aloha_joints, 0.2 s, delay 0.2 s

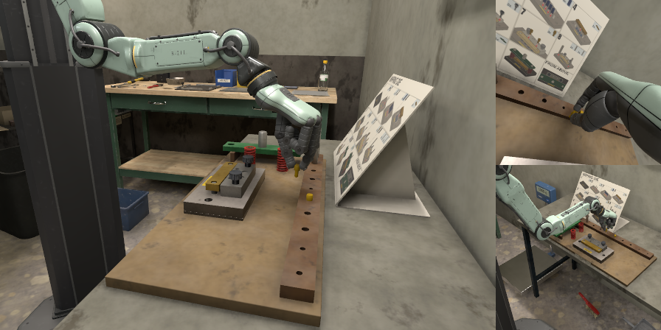R joints -48 18 78 -7 -57 11, 510 475 102, 3 3 -100, 78 62 4, 0, tips 20 43 148, 22 70 150, 8 54 76, -13 51 68. Torso joints 839. Base. Camera 1065 107 321, -86 39 -33, 41 91 2
[-0.839, 0.317, 1.358, -0.123, -0.997, 0.197, 0.00, 0.020, 0.043, 0.148, 0.022, 0.070, 0.150, 0.008, 0.054, 0.076, -0.013, 0.051, 0.068, 0.839, 0.000, 0.000, 0.000]

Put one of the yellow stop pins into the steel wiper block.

[-0.668, 0.137, 1.652, 0.193, -1.139, -0.301, 0.00, 0.020, 0.054, 0.146, 0.023, 0.058, 0.147, 0.008, 0.054, 0.076, -0.013, 0.051, 0.068, 0.839, 0.000, 0.000, 0.000]
